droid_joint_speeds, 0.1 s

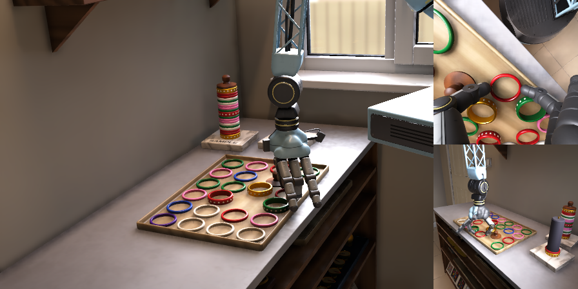R joints -39 38 1 136 -1 6 -115, 393 281 20, -1 0 -100, -91 42 1, 58, tips 0 -41 165, 30 125 157, 0 40 167, -30 125 157. Torso joints 523. Camera -699 1263 671, 78 -54 -33, -59 -80 -8

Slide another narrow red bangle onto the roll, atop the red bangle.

[0.00, 0.00, 0.00, 0.00, 0.00, 0.00, 0.00, 0.73, 0.000, 0.000, 0.000, 0.000, -0.020, 0.030, 0.000, -0.010, 0.000, 0.000, -0.040, 0.020, 0.000]
